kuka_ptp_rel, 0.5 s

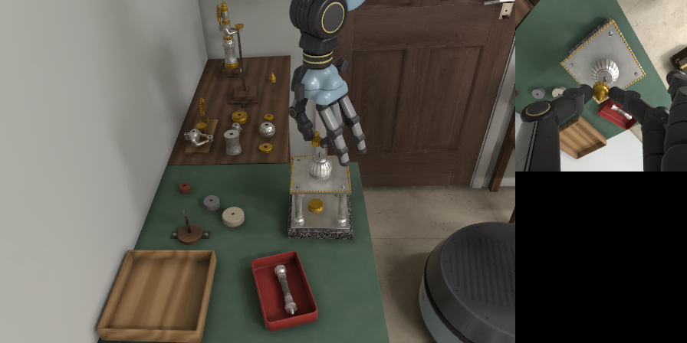R joints -4 37 41 90 -26 63 -100, 667 378 256, 0 1 -100, -88 47 0, 21, tips 0 -24 176, 30 98 175, 0 20 177, -30 98 175. Torso joints 509. Camera 511 1175 808, 28 -73 -62, -95 -30 -8

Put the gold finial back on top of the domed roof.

PTP_REL {A1 6.32, A2 4.28, A3 11.10, A4 1.74, A5 -8.78, A6 2.11, A7 -44.65}
GRIP(5.9)
